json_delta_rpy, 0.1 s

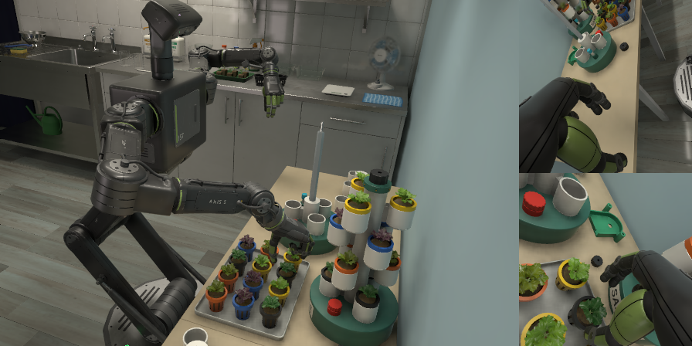R 494 -214 100, 0 1 -100, 76 64 1, 63, tips 15 8 124, 23 85 125, 7 86 125, -10 40 66, -22 39 60. L 223 448 261, 0 -1 -100, -49 87 -1, 61, tips 15 -8 124, 23 -85 125, 7 -85 125, -10 -40 66, -21 -39 60. Base. Camera 649 -1027 734, -26 86 -44, 95 32 6

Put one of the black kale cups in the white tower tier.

{"right": {"position": {"x": 0.6, "y": -1.5, "z": -4.7}, "grip": 0.66}}
